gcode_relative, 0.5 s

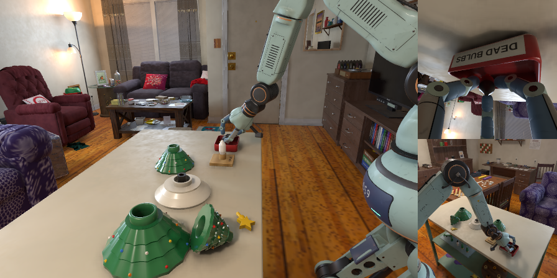R 467 -319 844, 53 -38 -76, 77 59 24, 26, tips 0 -22 146, 18 10 146, -18 10 146. Base. Camera 385 638 1176, 15 -93 -34, -99 -15 -3

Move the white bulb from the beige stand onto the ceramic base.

G91 G1 X1.2 Y11.9 Z38.2 A-2.9 B2.7 C5.1 S33.5
M100 (middle) -0.9 0.3 0.3
